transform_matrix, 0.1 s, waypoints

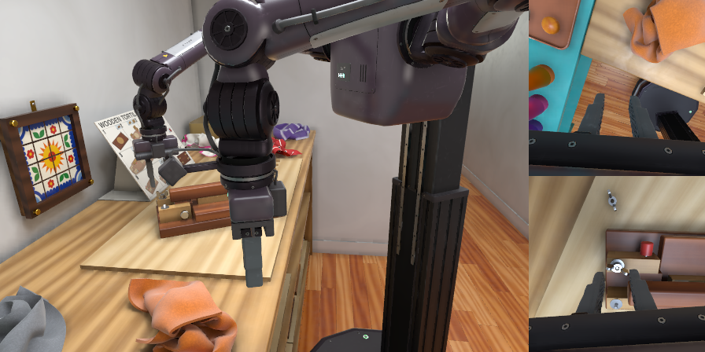R 564 -276 946, 0 0 -100, -100 -9 0, 31. L 495 333 1010, 0 0 -100, -23 -97 0, 31. Base. Camera 614 736 1279, -31 -89 -32, -94 34 -4
right matrix: 0.089 -0.996 0.003 0.564 -0.996 -0.089 0.005 -0.276 -0.004 -0.003 -1.000 0.946; gripper: 0.031
left matrix: 0.974 -0.228 -0.002 0.495 -0.228 -0.974 -0.002 0.333 -0.001 0.002 -1.000 1.010; gripper: 0.031
base: 0.000 0.000 0.000

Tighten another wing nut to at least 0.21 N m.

right matrix: 0.376 -0.926 0.003 0.563 -0.926 -0.376 -0.004 -0.276 0.004 -0.002 -1.000 0.943
left matrix: 0.972 -0.236 0.001 0.495 -0.236 -0.972 -0.004 0.333 0.002 0.003 -1.000 1.010
